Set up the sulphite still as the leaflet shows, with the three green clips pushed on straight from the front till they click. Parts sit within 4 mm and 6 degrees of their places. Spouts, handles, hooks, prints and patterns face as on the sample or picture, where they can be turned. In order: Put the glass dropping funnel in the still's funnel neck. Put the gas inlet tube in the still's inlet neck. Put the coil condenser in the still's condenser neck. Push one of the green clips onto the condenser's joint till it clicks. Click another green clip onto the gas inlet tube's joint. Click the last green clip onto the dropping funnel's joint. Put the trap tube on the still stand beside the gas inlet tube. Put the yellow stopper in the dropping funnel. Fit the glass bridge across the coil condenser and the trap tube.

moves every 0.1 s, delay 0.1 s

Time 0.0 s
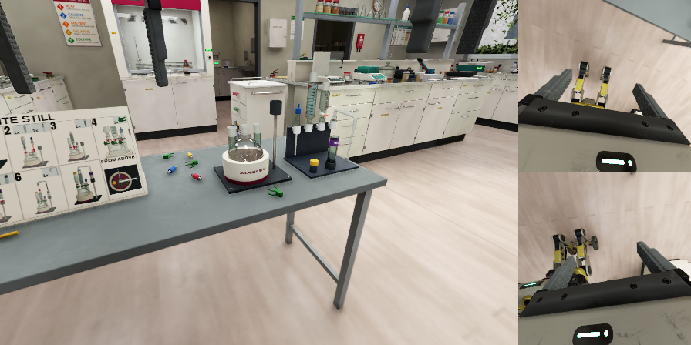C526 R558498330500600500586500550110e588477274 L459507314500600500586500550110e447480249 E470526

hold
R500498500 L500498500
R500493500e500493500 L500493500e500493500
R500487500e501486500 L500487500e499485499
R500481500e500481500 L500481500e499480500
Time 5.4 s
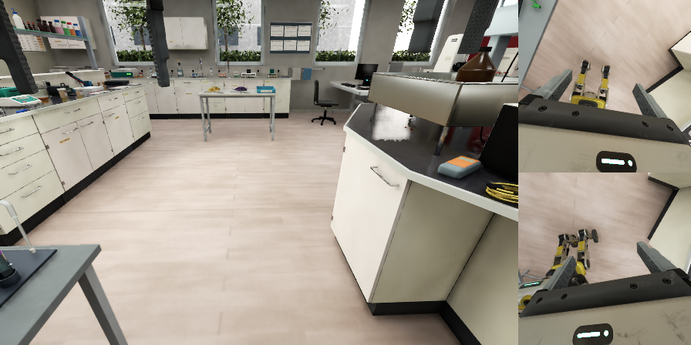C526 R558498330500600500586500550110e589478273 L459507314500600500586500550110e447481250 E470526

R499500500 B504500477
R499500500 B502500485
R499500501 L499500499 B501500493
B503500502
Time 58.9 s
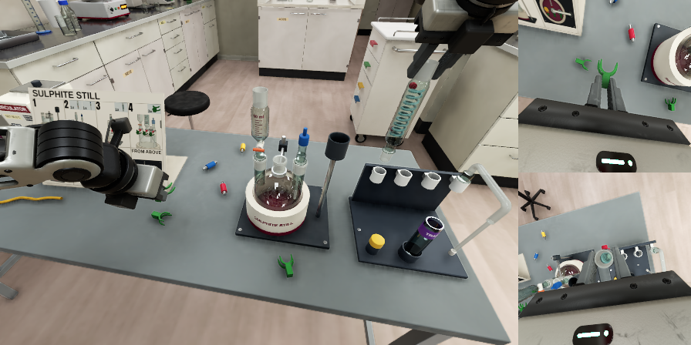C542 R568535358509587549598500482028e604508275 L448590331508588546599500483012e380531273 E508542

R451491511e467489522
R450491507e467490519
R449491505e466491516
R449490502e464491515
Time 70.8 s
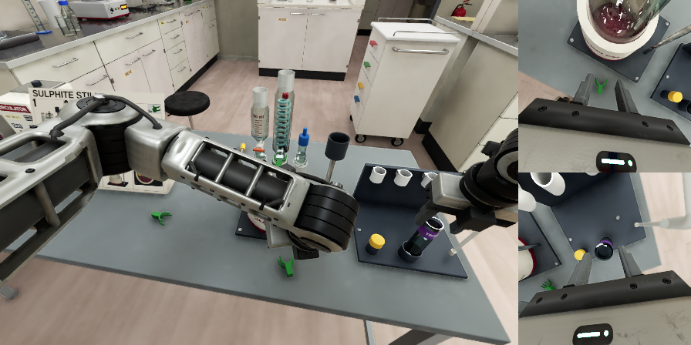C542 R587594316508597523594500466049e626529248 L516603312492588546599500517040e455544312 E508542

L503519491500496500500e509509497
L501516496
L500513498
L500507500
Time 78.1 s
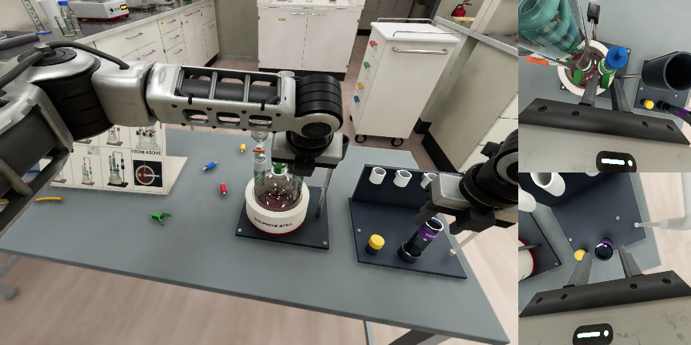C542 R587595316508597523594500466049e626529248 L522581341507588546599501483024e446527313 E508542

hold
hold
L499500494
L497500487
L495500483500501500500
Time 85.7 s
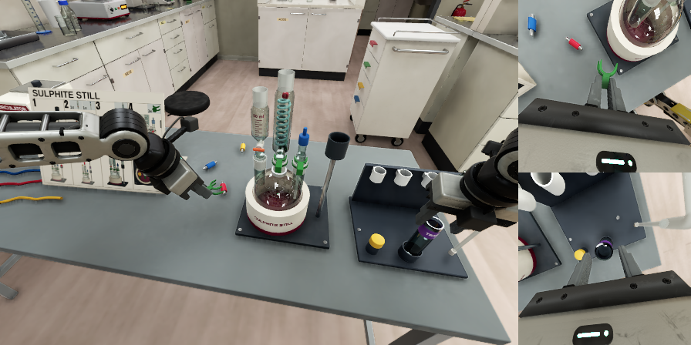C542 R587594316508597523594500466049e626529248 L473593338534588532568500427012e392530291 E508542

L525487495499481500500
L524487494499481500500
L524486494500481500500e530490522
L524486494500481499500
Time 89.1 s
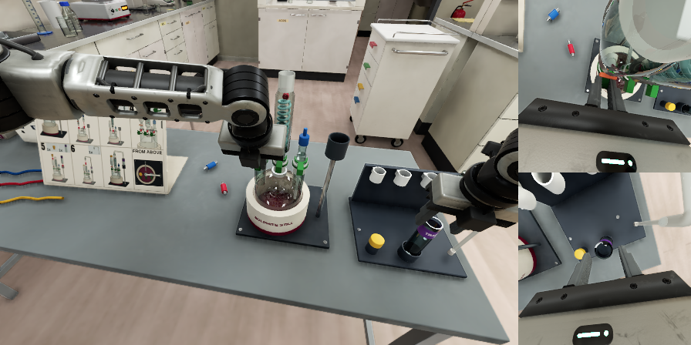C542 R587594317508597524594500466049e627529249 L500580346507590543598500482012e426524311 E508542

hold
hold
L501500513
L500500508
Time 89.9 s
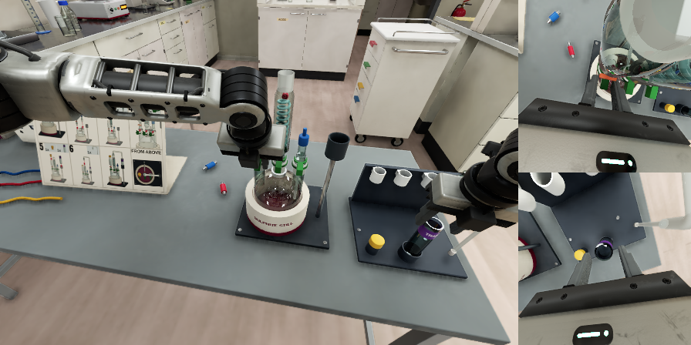C542 R587594316508597523594500466049e626529247 L500580345508588546599500483024e424524310 E508542

hold
hold
hold
R500505501
R500510502
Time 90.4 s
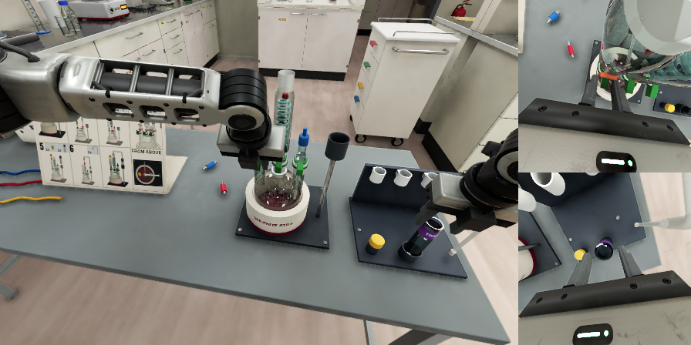C542 R587595316508597523594500466049e626529248 L500580345508588546599500483024e424524310 E508542

R501514503
R502515504
R501514503
R501511502
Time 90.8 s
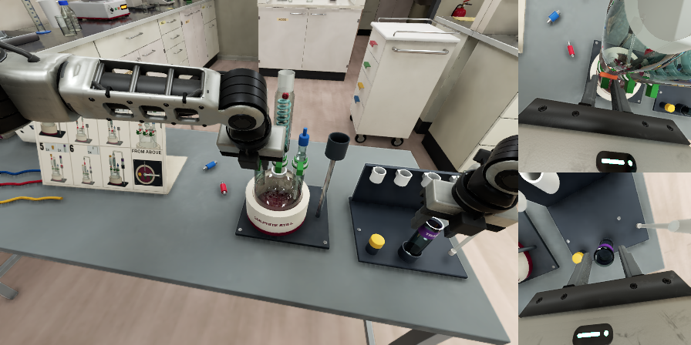C542 R587601318508597523594500466049e626531250 L500580345508588546599500483024e424524310 E508542

R501506501
R500502501
hold
hold
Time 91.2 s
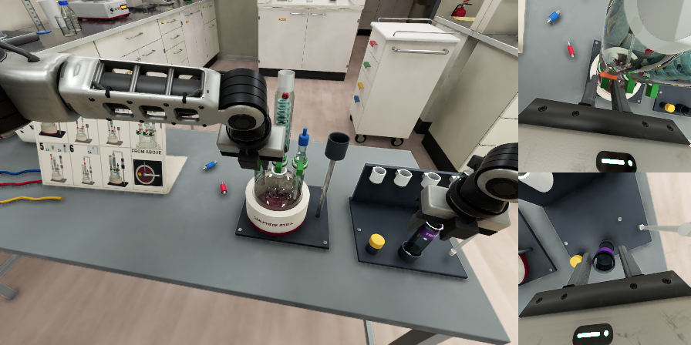C542 R587603318508597523594500466049e625532250 L500580345508588546599500483024e424524310 E508542

R500500500500500500460
R500500500500500500460
R500500500500500500463
hold
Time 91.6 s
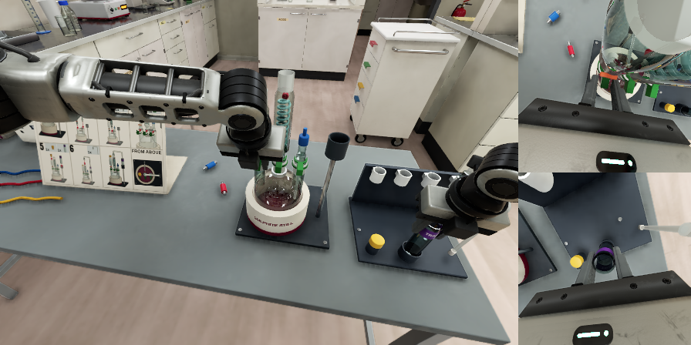C542 R587603318508597523594500466031e625532250 L500580345508588546599500483024e424524310 E508542

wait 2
R500492500 L499500493
R500484500 L496500486
R498476501 L490499480
R494470503 L482500477e482496493
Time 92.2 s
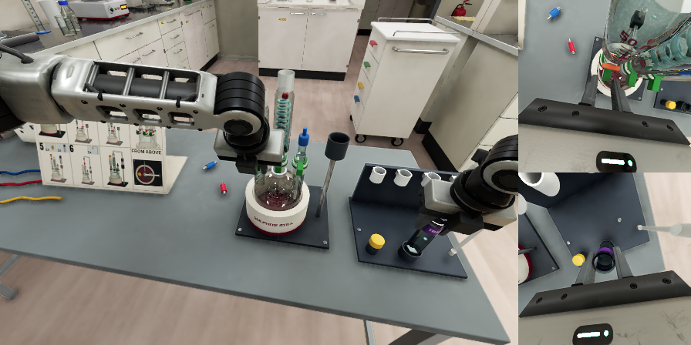C542 R587597318508597523594500466031e626530249 L497580340508588547599500483024e421524309 E508542

R487464508 L468500481e467495486
R479461512 L454500488
R473459515e488482524 L448501500
R471457517e484480528 L448501511
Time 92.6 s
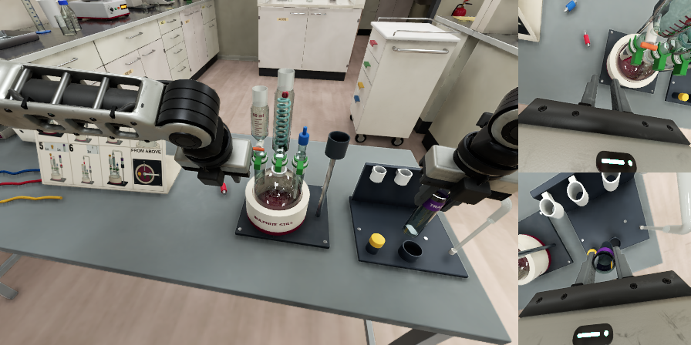C542 R579580323508597523594500466031e622524256 L480580335508588547599500483024e404523300 E508542

R471456518e481478528 L452500518
R470457518 L458500521
R470457517 L470500519
R470456517 L483500513
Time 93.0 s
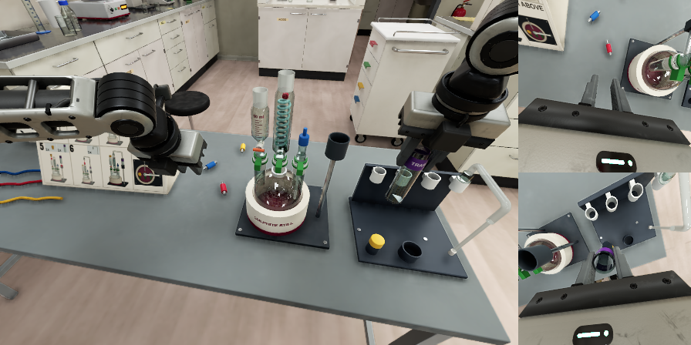C542 R566561331508597523594500466031e613515268 L462580343508588546599500483024e391525289 E508542

R470457518 L493500506
R470457518
R469458518e466476520
R469460518e464476517
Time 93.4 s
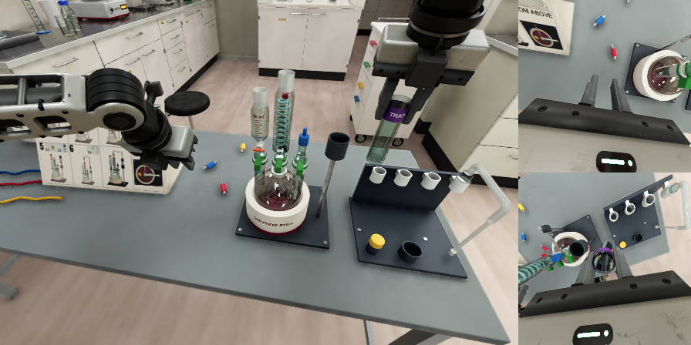C542 R552542338508597523594500466031e599506278 L460580345508588546599500483024e390525288 E508542

R471467517e465481515
R474477515e469488513
R481494512e480496509 L500500500
R488509507
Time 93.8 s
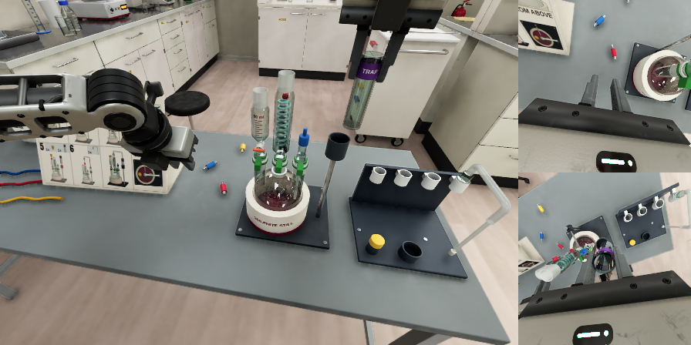C542 R541533345508597523594500466031e586500284 L460580345508588546599500483024e391525289 E508542

R495516504
R499515501
R500509500
hold
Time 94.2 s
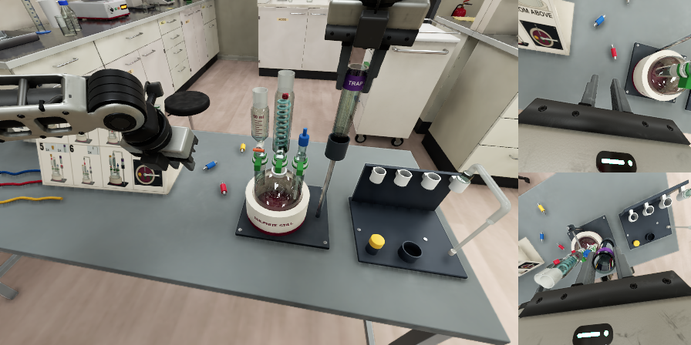C542 R540539346508597523594500466031e586503285 L460580345508588546599500483024e390525288 E508542

hold
hold
R500501499
R501503499500500501500
R501504500
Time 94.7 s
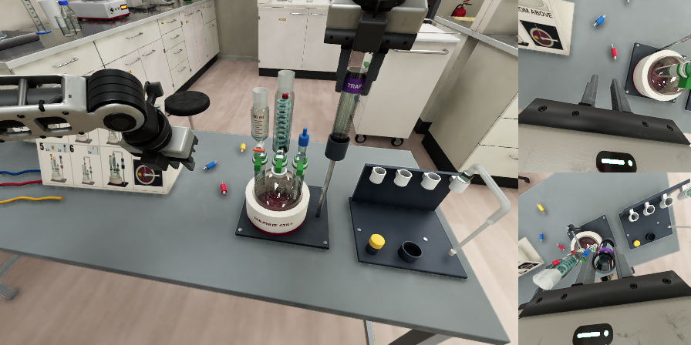C542 R540540346508597523594501466031e587503285 L460580345508588546599500483024e390525289 E508542

R500504500
R500505500
R500505500
R500505500
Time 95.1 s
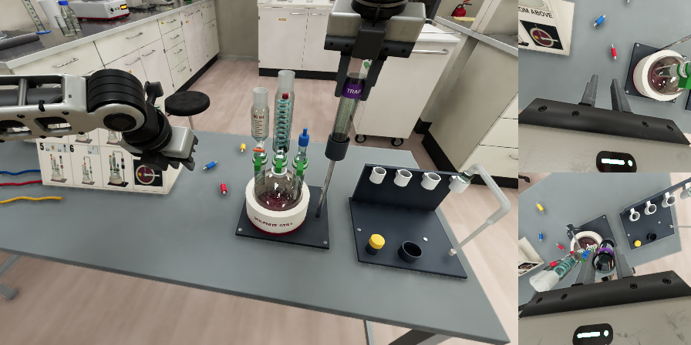C542 R540542346507597523594501466031e588504285 L460580345508588546599500483024e390525289 E508542

R500505500
R500505500
R500505500
R500505500
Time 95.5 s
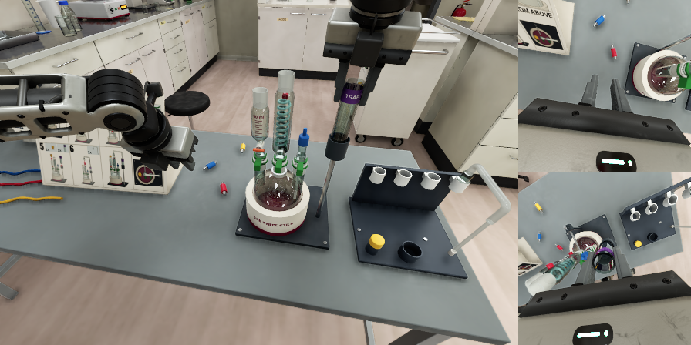C542 R540544346507597523594501466031e588506286 L460580345508588546599500483024e390525289 E508542

R500505500
R500505500
R500504500
R500504500
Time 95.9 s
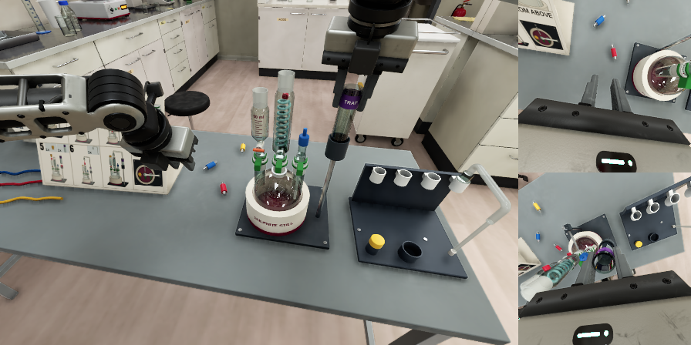C542 R540547346507597523594501466031e589507286 L460580345508588546599500483024e390525289 E508542

R500505500
R500506500
R500505500
R499504499
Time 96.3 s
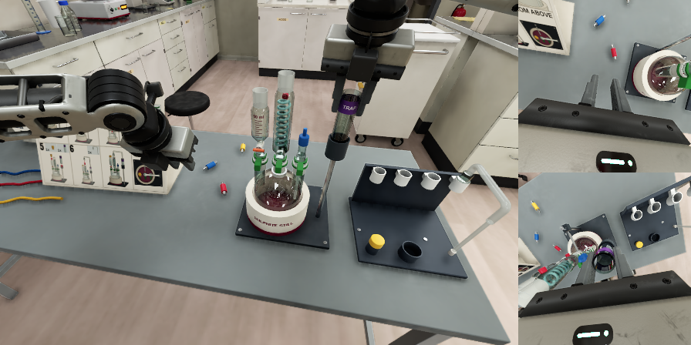C542 R540549346507597523594501466031e589508286 L460580345508588546599500483024e390525289 E508542

R499504499
R500503500
hold
hold
R500501500500500500514
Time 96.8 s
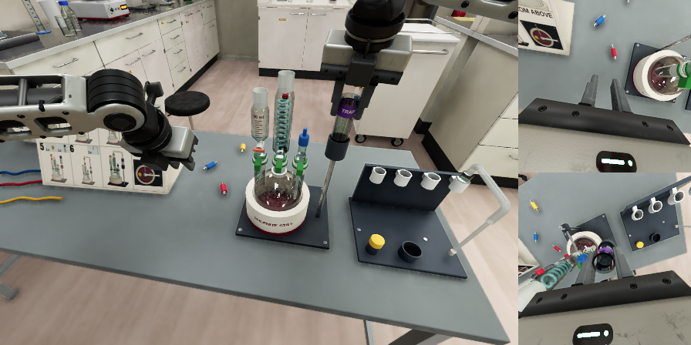C542 R540550346507597523594501466031e589508286 L460580345508588546599500483024e390525289 E508542

hold
hold
hold
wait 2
R499494499
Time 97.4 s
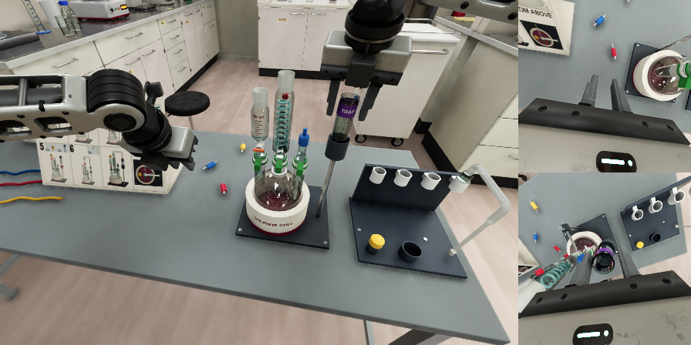C542 R540550346507597523594501466045e589509286 L460580345508588546599500483024e390525289 E508542

R499487497e498492498
R498481495e498488496
R499481494500500500503
R501490492500497500500
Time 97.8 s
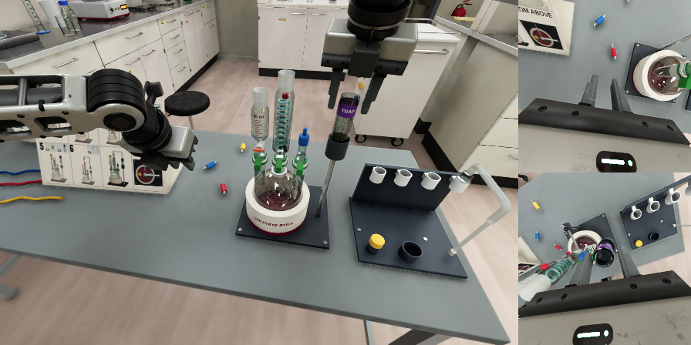C542 R539544344507597523594501466045e589504285 L460580345508588546599500483024e390525289 E508542

R505502489500493500500
R508515485500488500500
R510525483500485500500
R511531481500483500500
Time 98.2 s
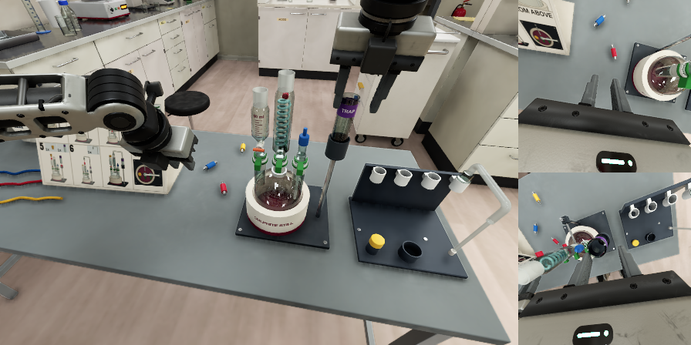C542 R542547339504597524598501479048e597508281 L460580345508588546599500483024e390525289 E508542

R512532480500482500500
R513533480500482500500e525517484
R513534481500482500500e524516482
R513535484500482500500
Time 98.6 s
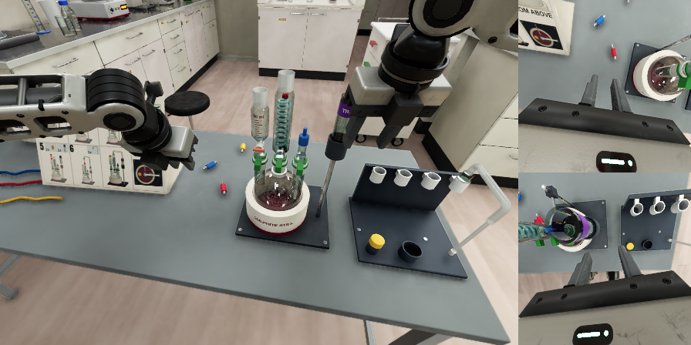C542 R547562330498597525600501506048e608516274 L460580345508588546599500483024e390525289 E508542

R514535486500482500500
R515536488500482500500
R515536490500482500500
R516536492500482500500
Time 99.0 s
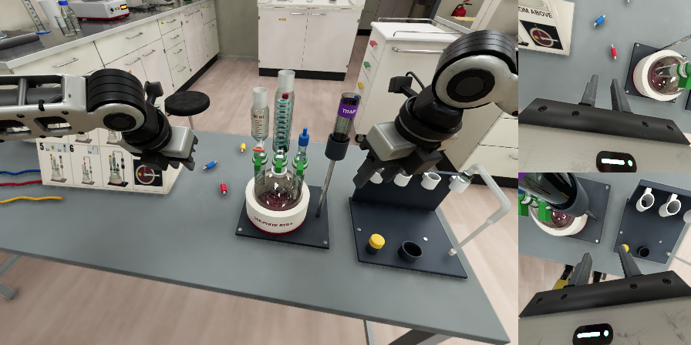C542 R553577324491597524594501533048e616525266 L460580345508588546599500483024e390525289 E508542

R516536494500482500500
R517537496500482499500
R518537497500483499500e507510489
R517535498500484500500e506510489
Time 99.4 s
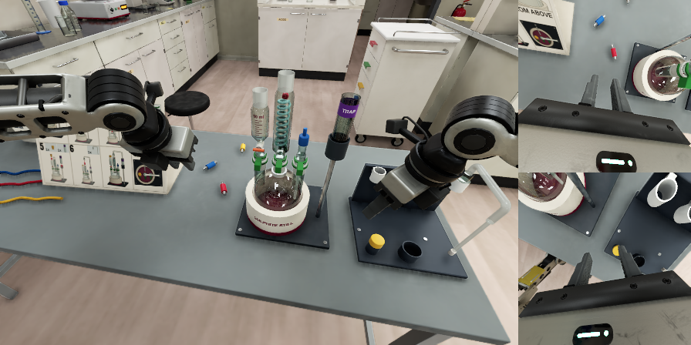C542 R560593322485597520582500558048e621532260 L460580345508588546599500483024e390525289 E508542

R514533499500485500500e503512494
R511530499500488500500e501510497
R508525499500492500500
R504523499501496500500
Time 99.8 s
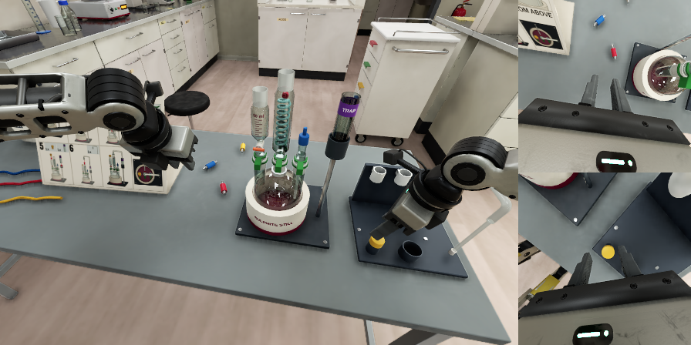C542 R566607321481597517568501573048e621536258 L460580345508588547599500483024e390525288 E508542

R501524500
R500520501
R500515500
R500508499
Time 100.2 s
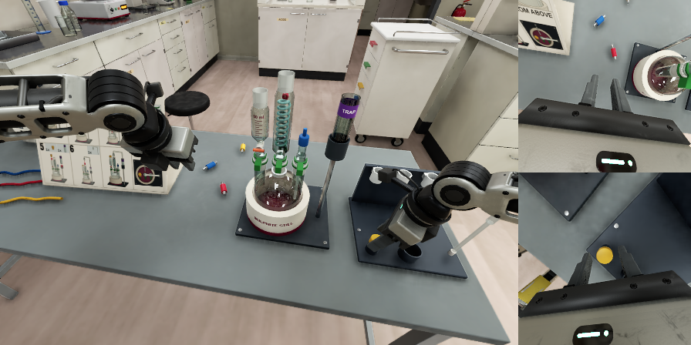C542 R567617321481597517567500574048e621540259 L460580345508588546599500483024e390525288 E508542

R500502500
hold
R500500500
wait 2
R500500500500500500460
R500500500500500500460
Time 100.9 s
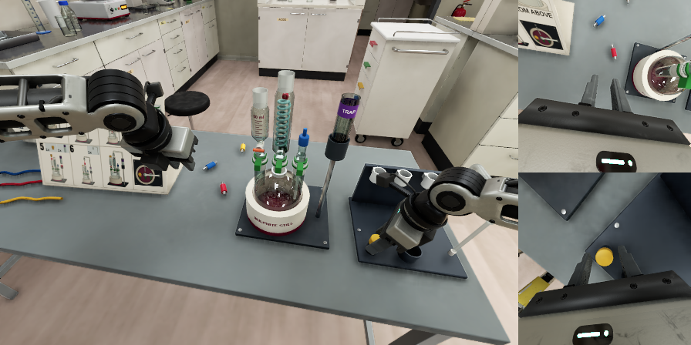C542 R567618321481597517567500574045e621540259 L460580345508588546599500483024e390525289 E508542

R500500500500500500470
hold
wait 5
R500493500
R500486500
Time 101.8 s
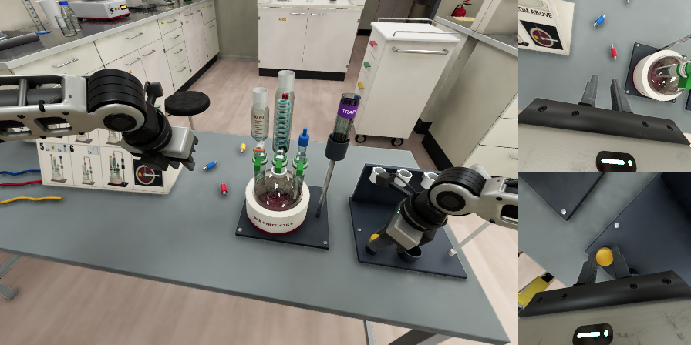C542 R567618321481597517567500574027e621540259 L460580345508588546599500483024e390525289 E508542

R497478501
R493473501
R484468501
R476464502e494484513
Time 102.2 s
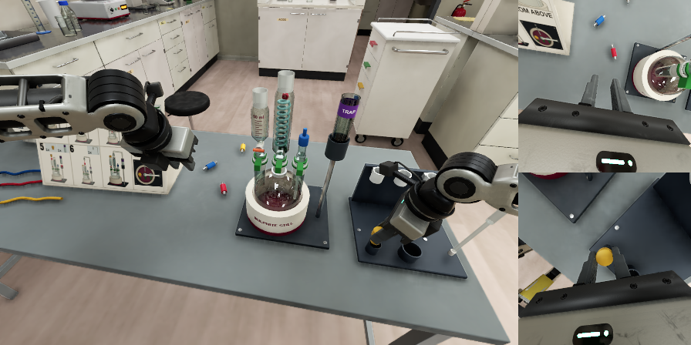C542 R565608321481597518567500574027e621536259 L460580345508588546599500483024e390525289 E508542

R470461504e490483518
R468460504
R466459504
R465460503
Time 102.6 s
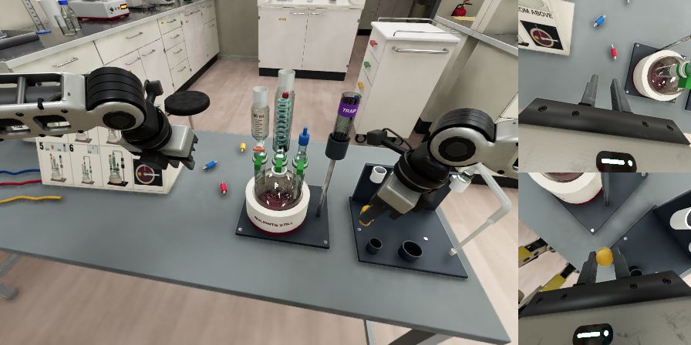C542 R552590323481597517567500574027e616529268 L460580345508588547599500483024e390525289 E508542

R465460504
R466460504
R466460504500501500500e477477520
R466460504e474475519
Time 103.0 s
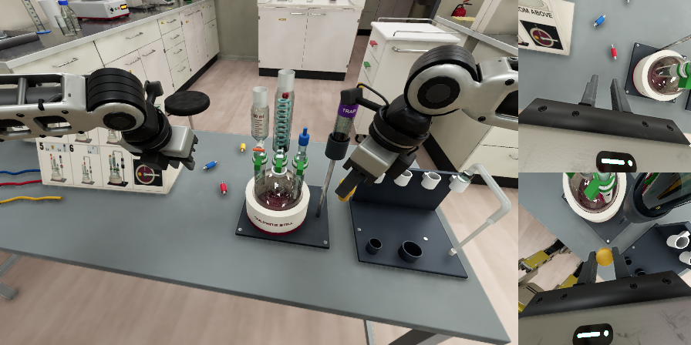C542 R536572324481597517567500574027e606520277 L460580345508588546599500483024e390525289 E508542

R466459504e472477518
R466459504e471478516
R466460504e469477514
R466461506e467477512
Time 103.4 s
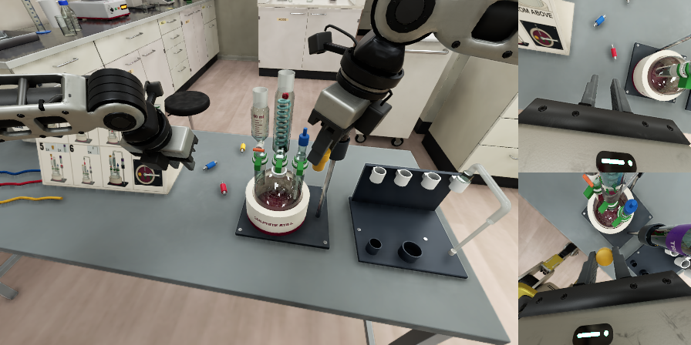C542 R521554326481597517568500574027e593510284 L460580345508588546599500483024e390525289 E508542

R467460510
R468461514
R470465521500501500500
R473469529
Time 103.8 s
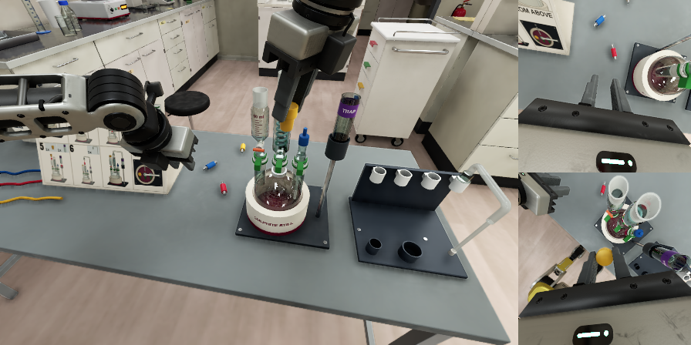C542 R507537331481597517568500574027e576502289 L460580345508588546599500483024e390525289 E508542

R482479538
R491491543
R498500537
R501505527
